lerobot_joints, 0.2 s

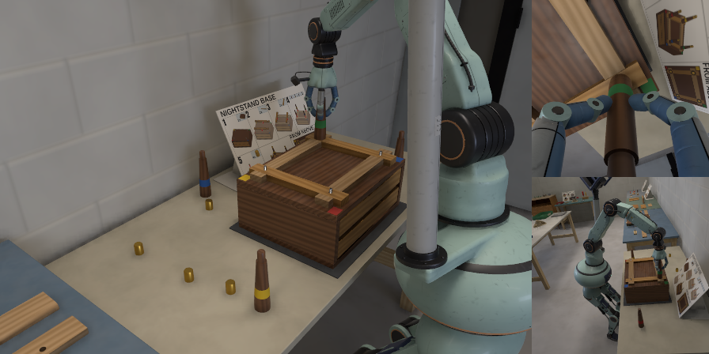R joints 9 26 91 1 55 35, 512 -81 263, 0 0 -100, 72 -70 0, 23, tips 0 -19 145, 17 9 145, -16 12 145. Torso joints 255. Base. Camera -499 819 752, 73 -50 -47, -57 -82 -1
{"j1.pos": 8.8, "j2.pos": 25.8, "j3.pos": 90.6, "j4.pos": 1.4, "j5.pos": 54.8, "j6.pos": 34.6, "grip.pos": 16, "thumb_x.pos": 0.0, "thumb_y.pos": -18.6, "thumb_z.pos": 145.3, "index_x.pos": 17.4, "index_y.pos": 9.0, "index_z.pos": 145.4, "middle_x.pos": -16.4, "middle_y.pos": 11.8, "middle_z.pos": 145.4, "t1.pos": 255.5, "forward.pos": 0.0, "left.pos": 0.0, "turn_left.pos": 0.0}

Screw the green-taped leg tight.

{"j1.pos": 8.7, "j2.pos": 25.7, "j3.pos": 90.6, "j4.pos": 1.3, "j5.pos": 54.7, "j6.pos": 63.6, "grip.pos": 20, "thumb_x.pos": 0.0, "thumb_y.pos": 15.3, "thumb_z.pos": 123.4, "index_x.pos": -22.4, "index_y.pos": -12.7, "index_z.pos": 109.4, "middle_x.pos": 20.5, "middle_y.pos": -14.2, "middle_z.pos": 110.4, "t1.pos": 255.5, "forward.pos": 0.0, "left.pos": 0.0, "turn_left.pos": 0.0}
